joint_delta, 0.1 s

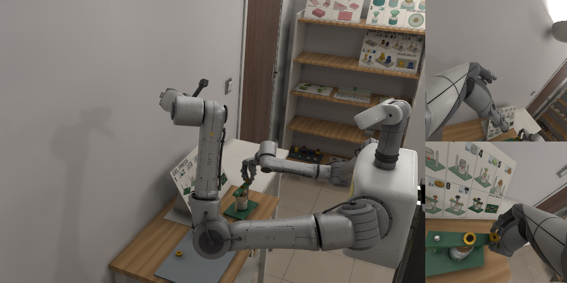R joints 15 46 -14 98 18 -78 59, 628 -517 151, 1 1 -100, 79 -61 0, 20, tips 16 32 134, 26 68 136, 7 69 134, -11 45 61. L joints 71 35 3 105 74 -87 73, 652 109 767, -4 -89 -45, -98 13 -15, 104, tips 9 10 133, 25 -112 135, 7 -113 135, -11 -113 131. Torso joints 856. Base. Camera 101 1242 1252, 34 -83 -44, -92 -39 3

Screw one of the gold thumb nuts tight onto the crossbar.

R559422501438374330688486t500509498i498493498m500496499r500501500 L500500500501500500501500 B500500500
